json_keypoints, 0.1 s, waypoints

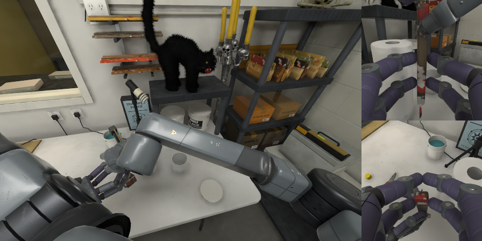R 275 427 1092, 15 76 -63, 98 -19 0, 0, tips 22 -6 175, 22 10 176, -22 19 176, -22 -19 175. L 268 424 1002, 98 -19 0, -19 -98 0, 13, tips 22 16 176, 22 -16 176, -22 -16 176, -22 15 176. Head 32 38. Camera 123 46 1509, 67 42 -61, 53 -85 0
{"right": {"points": [257.5, 335.3, 1168.0, 265.3, 428.4, 1092.1, 284.9, 424.6, 1092.1], "thumb": [22.3, -6.1, 175.2], "index": [22.1, 10.1, 175.5], "middle": [-22.1, 18.8, 175.5], "ring": [-22.1, -19.3, 175.5]}, "left": {"points": [150.2, 446.8, 1002.1, 265.1, 408.2, 1002.1, 271.2, 440.7, 1002.1], "thumb": [22.1, 16.3, 175.6], "index": [22.1, -16.0, 176.0], "middle": [-22.1, -16.0, 175.7], "ring": [-22.1, 15.5, 176.0]}, "head": [0.560, 0.661]}

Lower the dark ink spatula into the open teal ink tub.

{"right": {"points": [257.4, 335.5, 1168.5, 265.0, 428.7, 1092.6, 285.0, 424.8, 1092.6], "thumb": [22.3, -3.0, 174.4], "index": [22.1, 7.1, 174.5], "middle": [-22.1, 14.7, 174.6], "ring": [-22.1, -15.7, 174.5]}, "left": {"points": [150.6, 447.1, 1001.9, 265.5, 408.9, 1001.7, 271.4, 439.8, 1001.6], "thumb": [22.0, 14.9, 175.0], "index": [22.1, -12.5, 174.8], "middle": [-22.1, -11.5, 174.8], "ring": [-22.1, 14.1, 175.8]}, "head": [0.561, 0.663]}
